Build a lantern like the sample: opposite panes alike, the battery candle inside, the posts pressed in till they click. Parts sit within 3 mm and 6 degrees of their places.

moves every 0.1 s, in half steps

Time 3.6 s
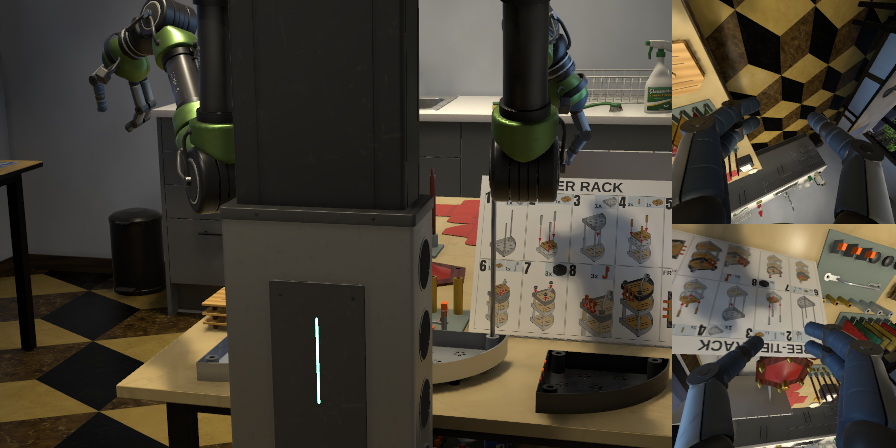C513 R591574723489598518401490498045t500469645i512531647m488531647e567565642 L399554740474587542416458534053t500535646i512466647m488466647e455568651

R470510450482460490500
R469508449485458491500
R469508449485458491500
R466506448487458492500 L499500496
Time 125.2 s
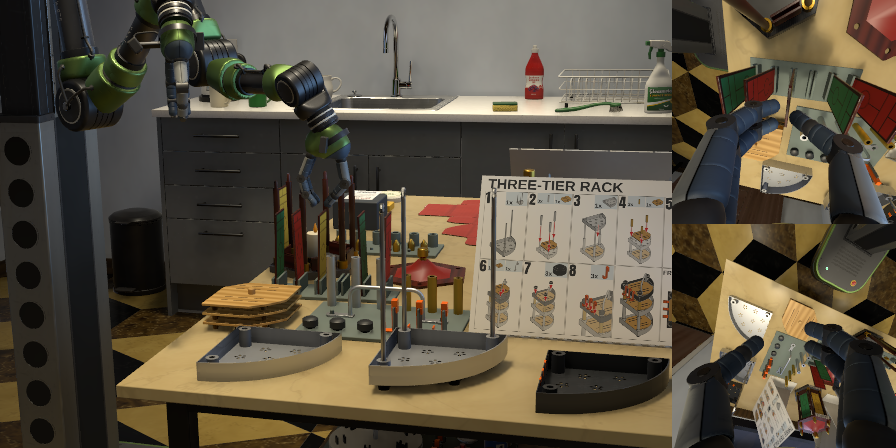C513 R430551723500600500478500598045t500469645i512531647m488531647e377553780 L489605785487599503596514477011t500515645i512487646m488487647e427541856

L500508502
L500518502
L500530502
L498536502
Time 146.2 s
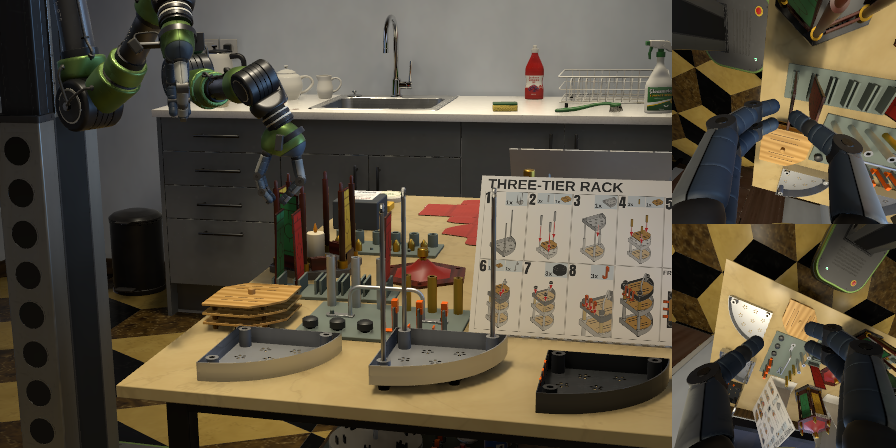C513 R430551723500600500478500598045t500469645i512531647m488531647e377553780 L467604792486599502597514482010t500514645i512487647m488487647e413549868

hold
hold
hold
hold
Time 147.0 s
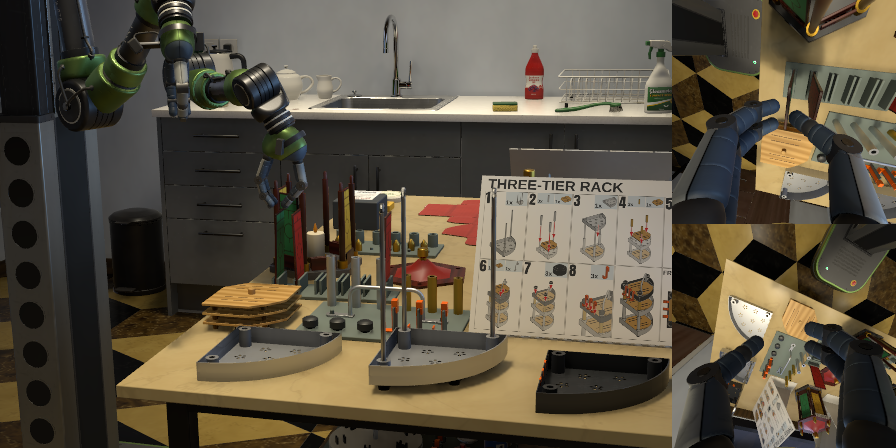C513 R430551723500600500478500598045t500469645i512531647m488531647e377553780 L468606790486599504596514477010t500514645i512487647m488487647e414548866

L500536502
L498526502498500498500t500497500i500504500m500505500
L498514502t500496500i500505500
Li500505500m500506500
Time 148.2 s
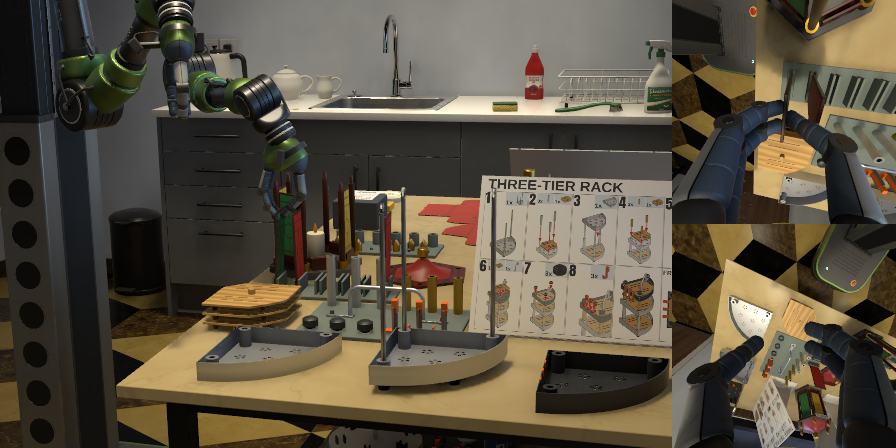C513 R430551723500600500478500598045t500469645i512531647m488531647e377553780 L468611790487599503596514477000t500508644i512493646m488494646e414549867

L498440502
L498426502
L498440502
hold
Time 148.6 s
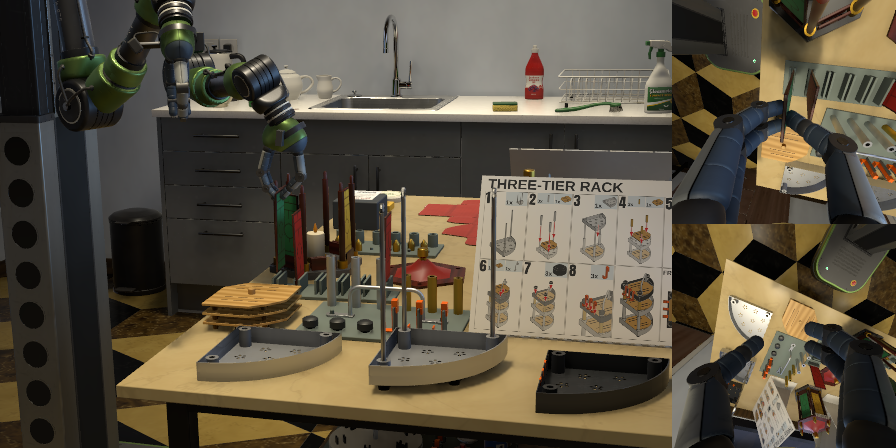C513 R430551723500600500478500598045t500469645i512531647m488531647e377553780 L468602790487599503596513477000t500508644i512493646m488494646e414549867

hold
hold
hold
hold
L499458504
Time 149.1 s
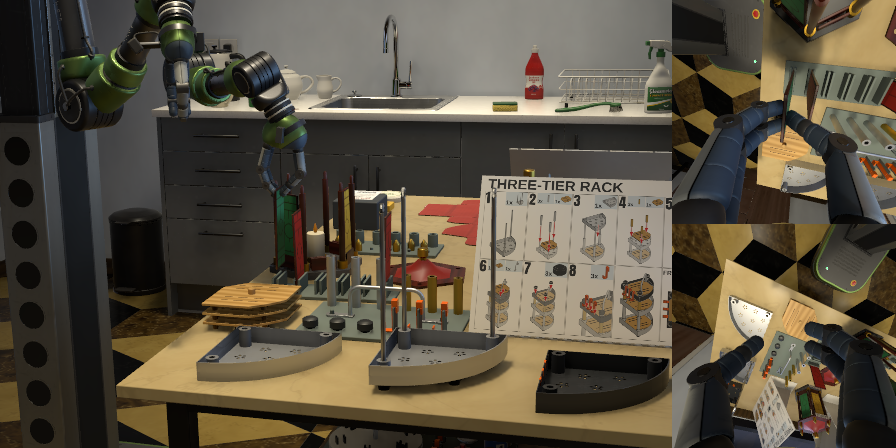C513 R430551723500600500478500598045t500469645i512531647m488531647e377553780 L468600790487599503596514477000t500508644i512493646m488494646e414549866

L499416504
L502380508
L507368515500498500500
L518366527500490500500
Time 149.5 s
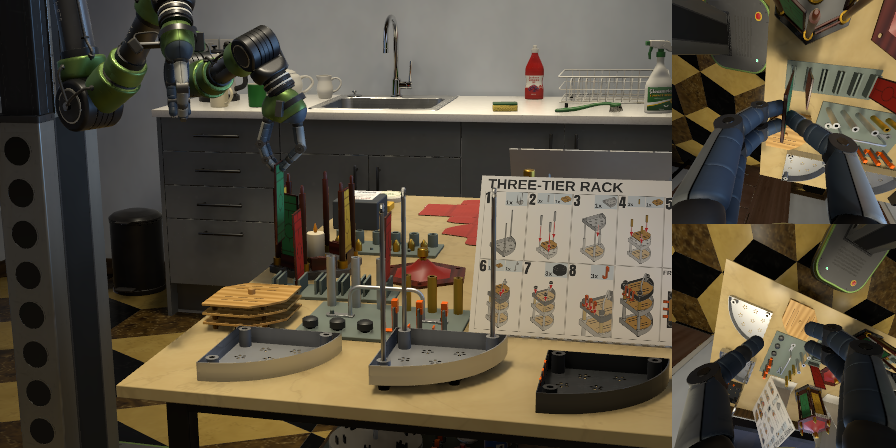C513 R430551723500600500478500598045t500469645i512531647m488531647e377553780 L468587790487599502596513477000t500508644i512493646m488494646e415548865

L529372541500480500500
L539384559502468502500
L545396576502460502500
L547416596500454500500
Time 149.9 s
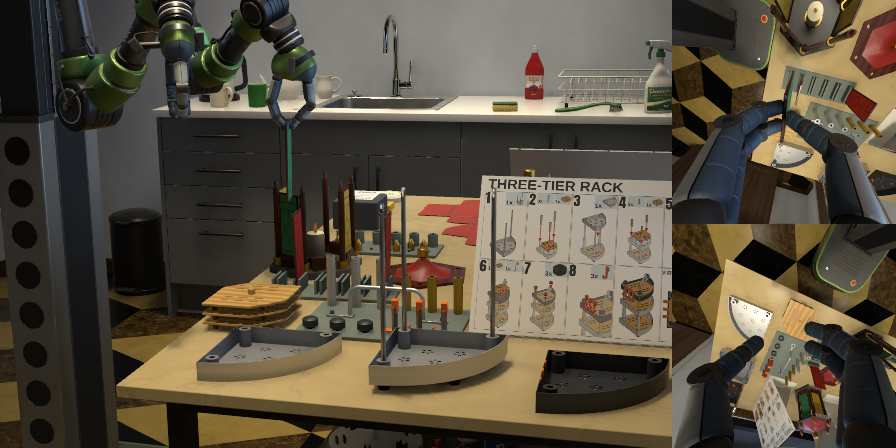C513 R430551723500600500478500598045t500469645i512531647m488531647e377553780 L474565798487599501599513492000t500508644i512493646m488494646e420546863

L543440611500454500500
L535476623500454500500
L526510629502454500500
L523542626502452500500
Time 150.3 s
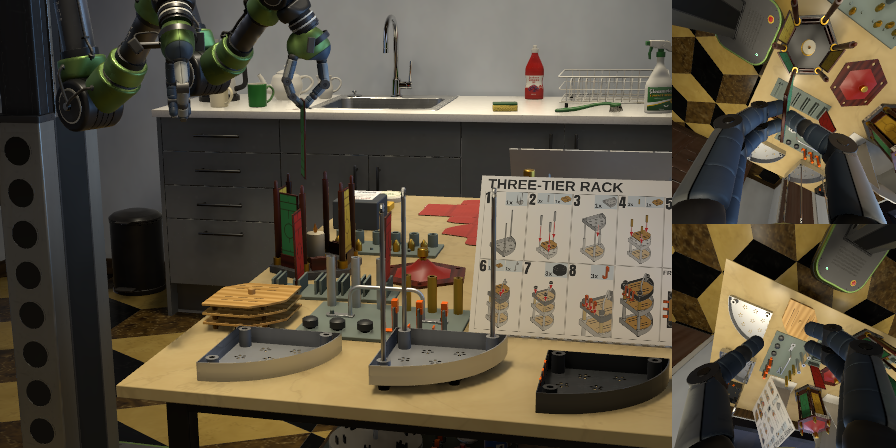C513 R430551723500600500478500598045t500469645i512531647m488531647e377553780 L481559817487599496597514518000t500508644i512493646m488494646e421548869

L525564617502452498500
L533582605502454498500
L541592593502454500500
L548600582502454500500
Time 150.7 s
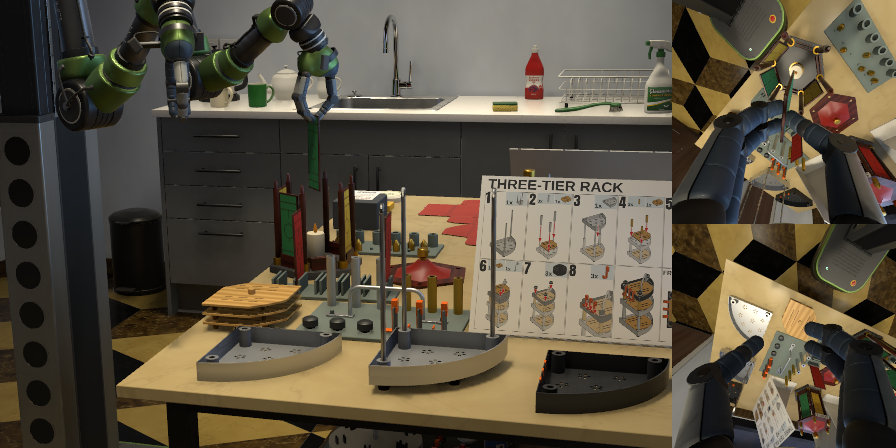C513 R430551723500600500478500598045t500469645i512531647m488531647e377553780 L486571834489599494589513543000t500508644i512493646m488494646e417551879

L553604572502454500500
L551606565502458498500
L547604555502464498500
L533594540502476498500
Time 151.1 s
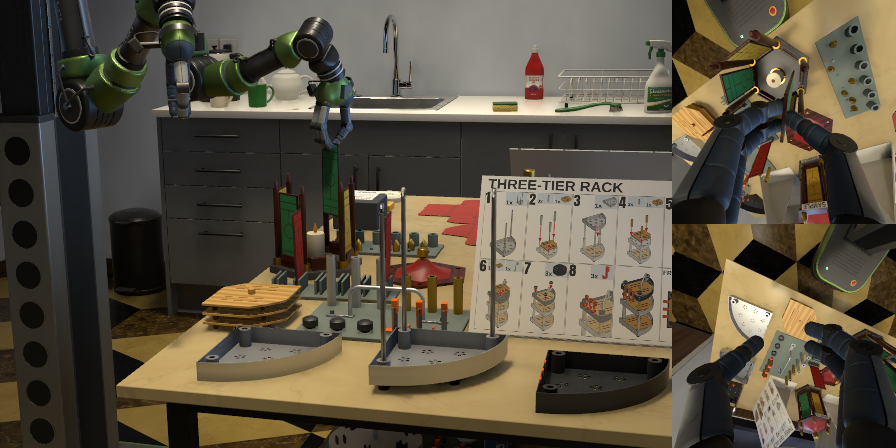C513 R430551723500600500478500598045t500469645i512531647m488531647e377553780 L495588845490599492576513563000t500508644i512493646m488494646e416552883

L520578524
L506556511500494498500
L501536504
L498522502
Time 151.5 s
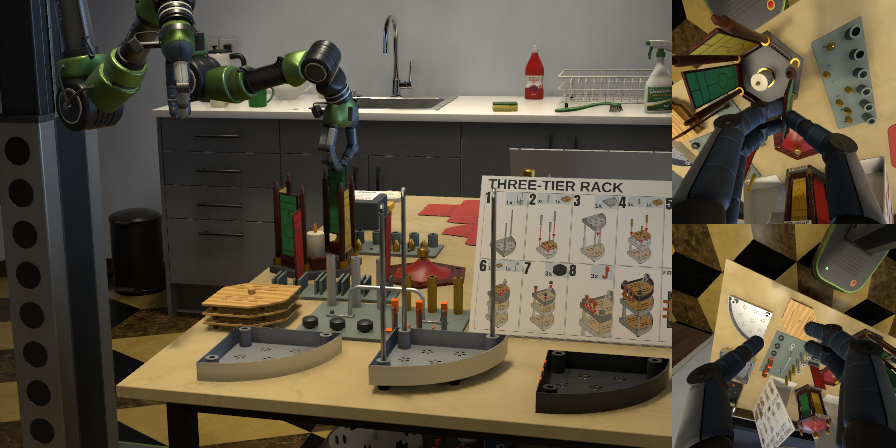C513 R430551723500600500478500598045t500469645i512531647m488531647e377553780 L498599848491599491572512568000t500508644i512493646m488494646e416552884

L498514502
L498508502
L498504500
L498502500
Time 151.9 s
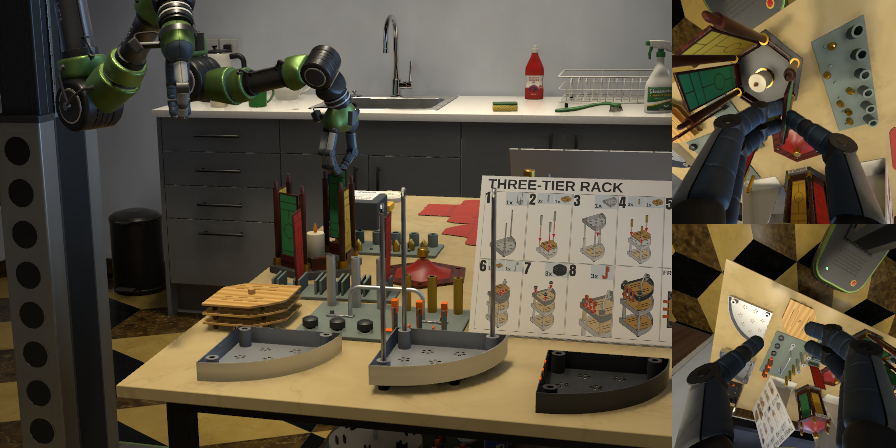C513 R430551723500600500478500598045t500469645i512531647m488531647e377553780 L498601848492599491572512568000t500508644i512493646m488494646e415552884

L498502500
hold
hold
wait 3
L500500500
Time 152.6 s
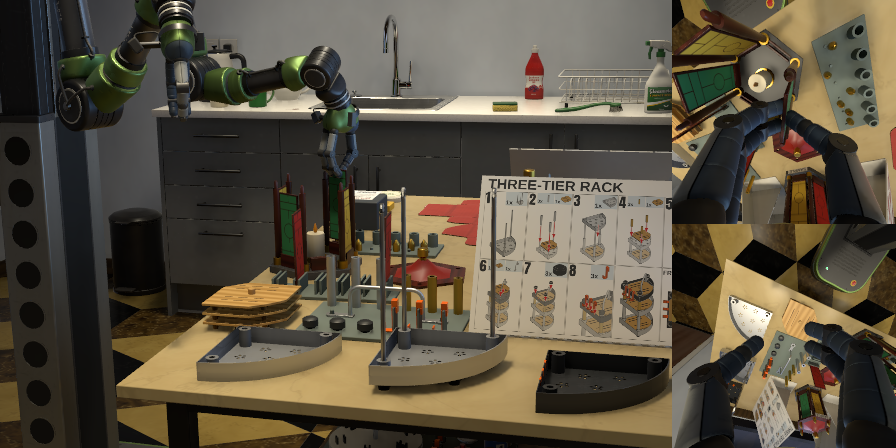C513 R430551723500600500478500598045t500469645i512531647m488531647e377553780 L498602848492599491572512568000t500508644i512493646m488494646e415552884

L500504500
L500510500
L498512502
L498514502
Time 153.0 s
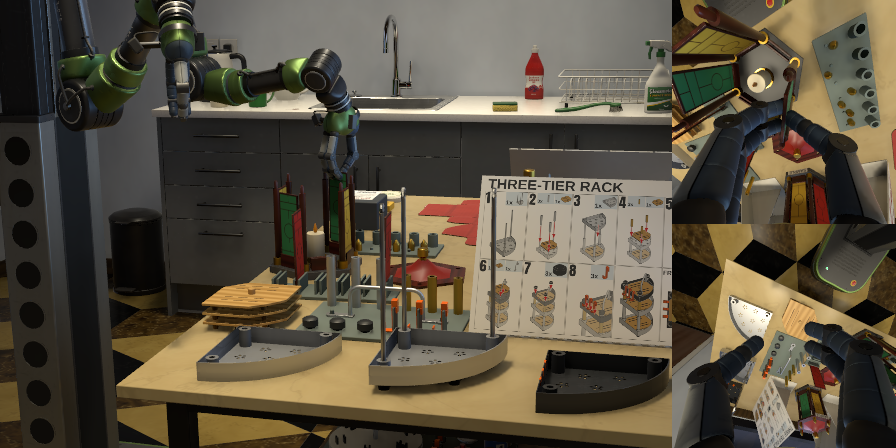C513 R430551723500600500478500598045t500469645i512531647m488531647e377553780 L498603848492599491572512568000t500508644i512493646m488494646e415552884

L498514502
L498514502
L498514502
L498514502
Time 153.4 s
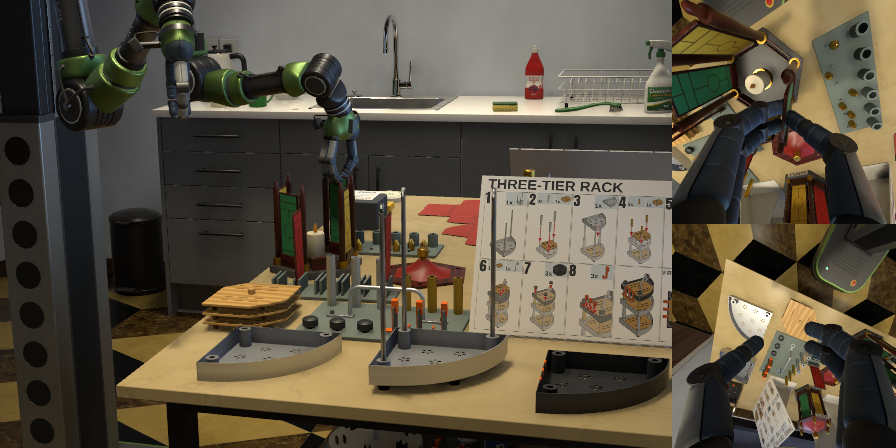C513 R430551723500600500478500598045t500469645i512531647m488531647e377553780 L498606848492599491572512568000t500508644i512493646m488494646e415552884

L501514504
L501512504
L500512502498500500500
L498512502
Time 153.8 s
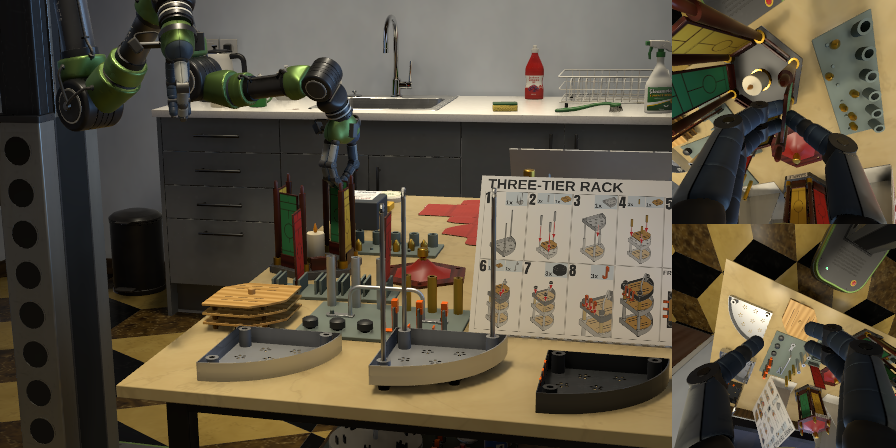C513 R430551723500600500478500598045t500469645i512531647m488531647e377553780 L498608848491599491572513568000t500508644i512493646m488494646e415552884

L498514502
L498514502
hold
hold
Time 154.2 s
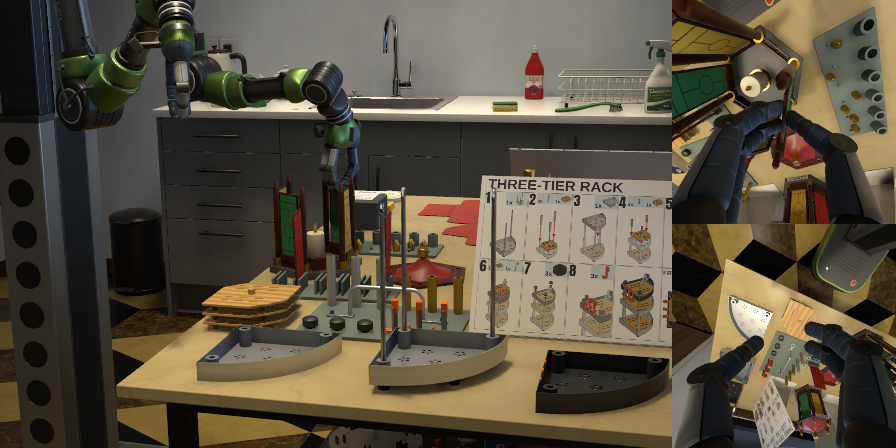C513 R430551723500600500478500598045t500469645i512531647m488531647e377553780 L498610848491599491572513568000t500508644i512493646m488494646e415552884

hold
R516520527502486500500t500504500i500496500m500496500 Lt500483491i500514493m500514493
R537544555502474502500t500512500i500488500m500488500 L498500502t500494497i500505498m500505498
R554564580504462501500i500488500m500488500 Lt500501500i500499500m500499500
R561572591504456501500t500512500i500488500m500488500 L498500502t500502500i500498500m500498500
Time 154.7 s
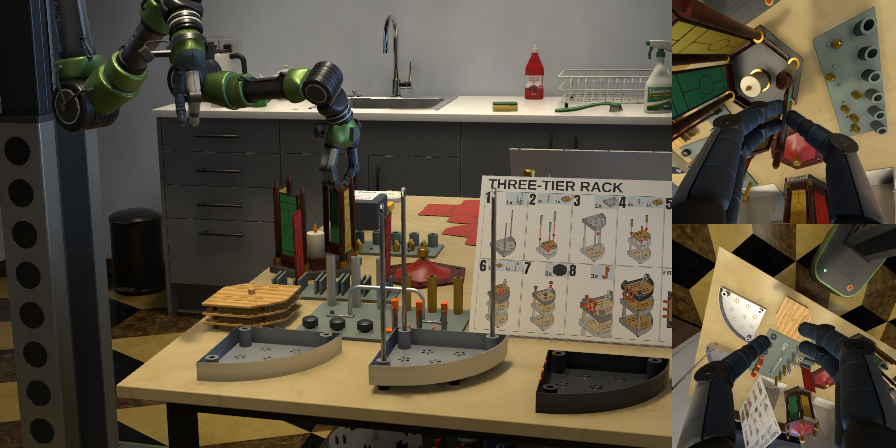C513 R434555727500600500470499595031t500476645i512524647m488524647e374554784 L498610848491599491572513568000t500509644i512493646m488493646e415552884

R564576597506454501500t500504499i500496499m500496499 Lt500503500i500497500m500497500
R566578596507452503500t500516493i500487495m500487495 Lt500504500i500496500m500496500
R566578596507452503500t500502499i500497499m500497499 L498498500t500508500i500493500m500492500
R566578596505452503500t500513495i500489496m500489496 Lt500506501i500493500
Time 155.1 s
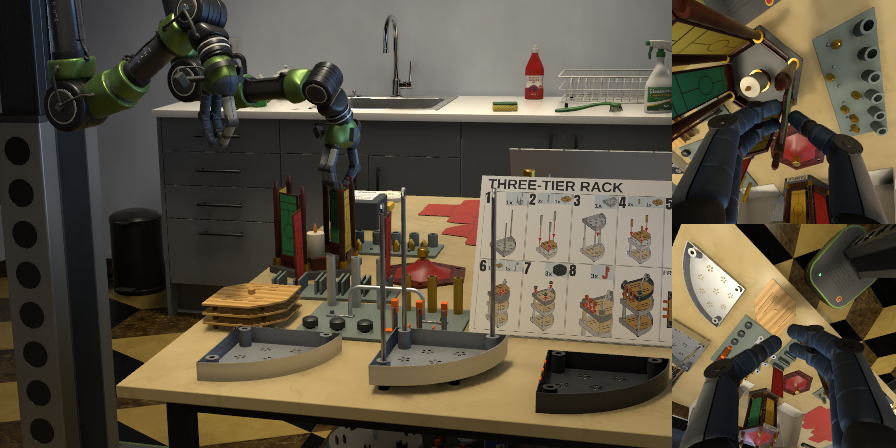C513 R446569745497600503444495583004t500490642i512511644m488511644e369554788 L498610848491599491572513568010t500514644i512488646m488488646e415552884

R566578596505452503500t500495504i500502503m500502503 L498496500
R566578598505452503500t500504499i500496499m500496499 L498494500
R566578598507452503500t500514493i500488495m500488495 L498486502
R568578598505452503500t500496502i500503501m500503501 L499476504
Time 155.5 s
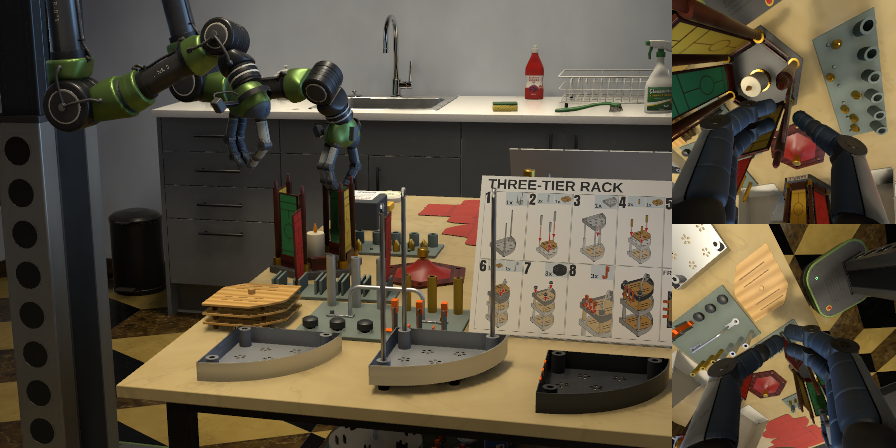C513 R457582760493600504424492564000t500495641i512506643m488506643e368554788 L498609848491599491572513568018t500518645i512483646m488483646e415552884

R568578596505454503500i500507503m500507503 L496448519
R568578596505454503500 L494420538
R565576594505454503500t500495502 L488404566
R563572591503456503500 L483402592
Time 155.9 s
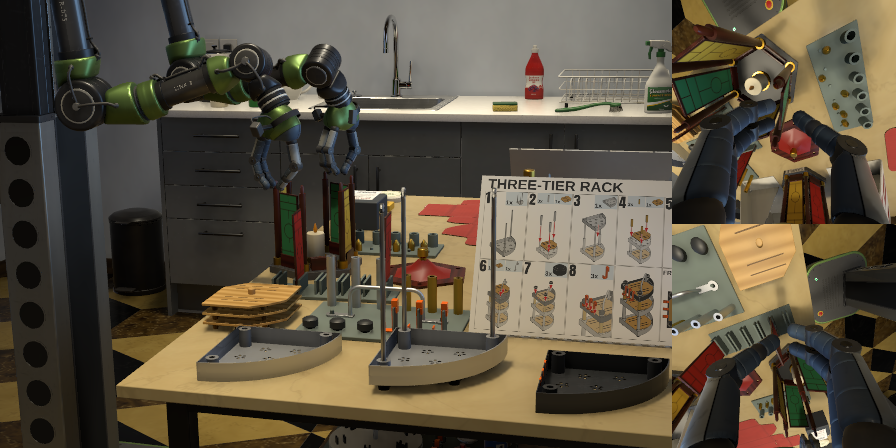C513 R468595776489599504410488542009t500486645i512513646m488513646e374554788 L498599853492599490572513568018t500518645i512483646m488483646e414553886

R552562579503462503500 L481406609
R540548563502470502500 L480410615
R525528540502480500500 L480412617504500499500
R512514520 L478412617507500496500
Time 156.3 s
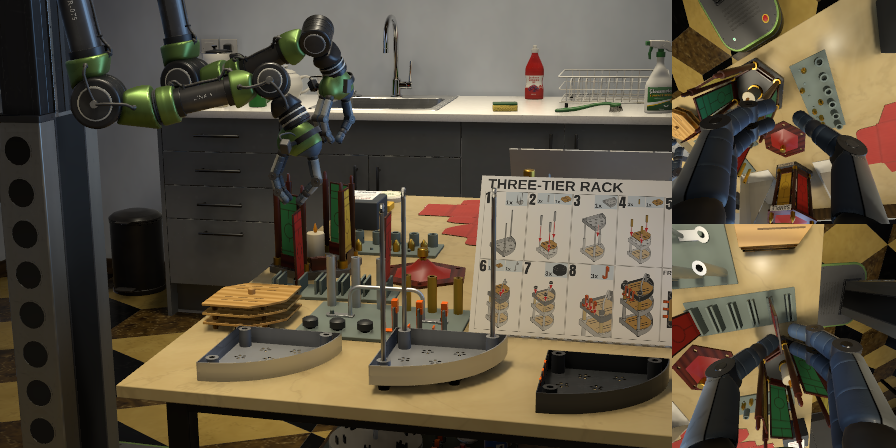C513 R476604787486599503404486524010t500486645i512513646m488513646e380553789 L495584871492599490572513568018t500518645i512483646m488483646e409554891

L478412617510498492500
L478412617512498489500
R498498498500500500500 L476414618514498489500
L476414618512498491500
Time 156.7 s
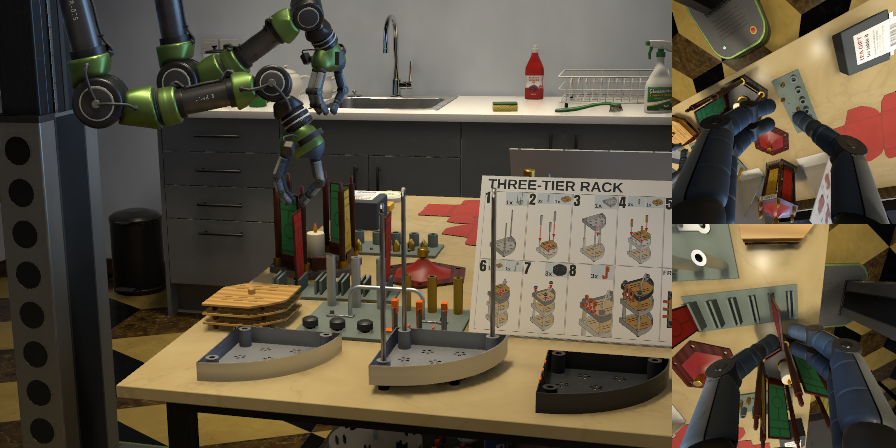C513 R476605788487599503404486523010t500486645i512513646m488513646e380553789 L492569891497600496572505569018t500518645i512483646m488483646e406554893

L478412615509498494500
L481414609
R498500500 L483426592503500497500
L485440571
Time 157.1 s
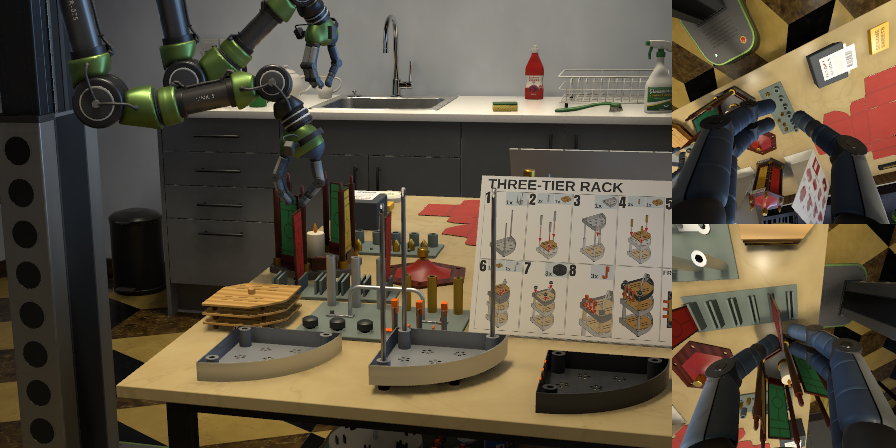C513 R476604788486599503404486523010t500486645i512513646m488513646e381553789 L489556909500600499572501570018t500518645i512483646m488483646e409554895

L487462546
hold
hold
hold
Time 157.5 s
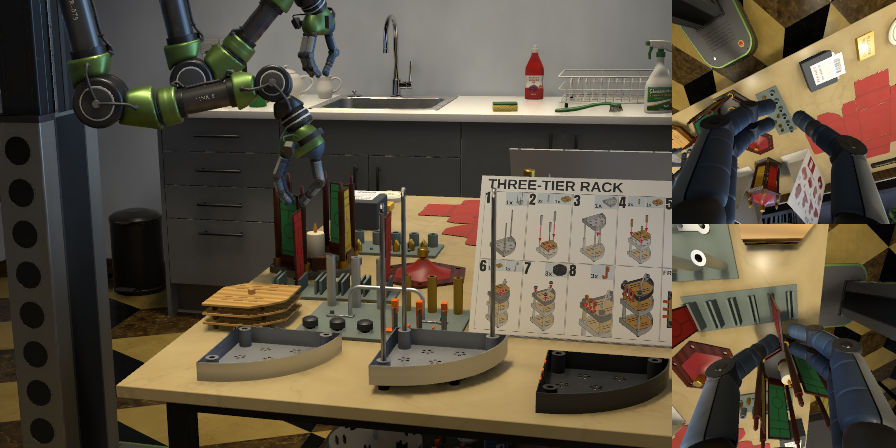C513 R476605788486599503404486523010t500486645i512513646m488513646e381553789 L488551915500600500572500569018t500518645i512483646m488483646e411553896

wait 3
L498498498
L497498497
hold
hold
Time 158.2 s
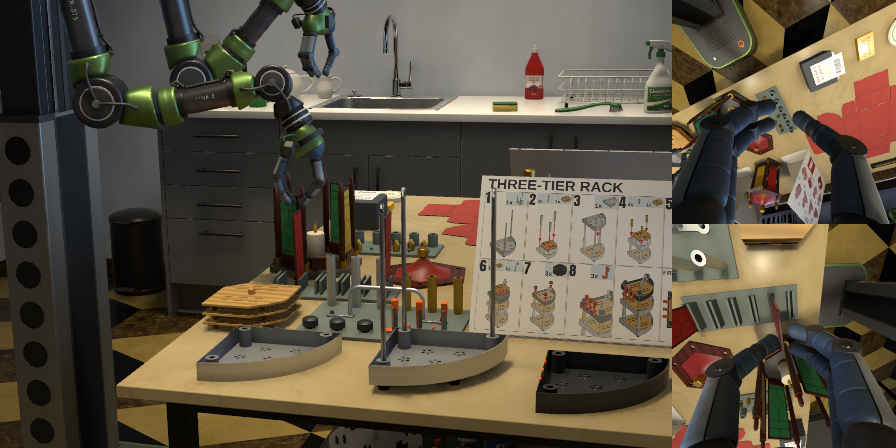C513 R476605788486599503404486523010t500486645i512513646m488513646e381553789 L488551914500600500572500570018t500518645i512483646m488483646e411553896

hold
R500508498
R500518498
R500530498 L498498500
